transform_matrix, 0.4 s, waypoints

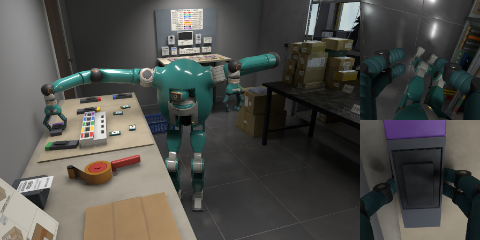R 408 -731 27, 0 0 -100, -42 91 0, 52, tips 0 -36 145, 12 33 146, -12 34 146. L 361 300 138, 0 0 -100, 51 -86 0, 38, tips 0 28 145, 12 -27 146, -12 -27 146. Base. Camera 1727 172 637, -92 -11 -38, -11 99 -3
right matrix: -0.906 -0.424 0.005 0.408 -0.424 0.906 -0.001 -0.731 -0.004 -0.003 -1.000 0.027; gripper: 0.052; thumb: 0.000 -0.036 0.145; index: 0.012 0.033 0.146; middle: -0.012 0.034 0.146
left matrix: 0.861 0.509 -0.003 0.361 0.509 -0.861 -0.004 0.300 -0.004 0.002 -1.000 0.138; gripper: 0.038; thumb: 0.000 0.028 0.145; index: 0.012 -0.027 0.146; middle: -0.012 -0.027 0.146
base: 0.000 0.000 0.000

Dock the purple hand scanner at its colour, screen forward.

right matrix: -0.813 -0.582 0.023 0.408 -0.581 0.813 0.025 -0.709 -0.034 0.007 -0.999 0.051; gripper: 0.037; thumb: 0.000 -0.002 0.134; index: 0.012 0.007 0.139; middle: -0.012 0.008 0.139
left matrix: 0.901 0.432 -0.033 0.376 0.429 -0.901 -0.068 0.272 -0.059 0.047 -0.997 0.157
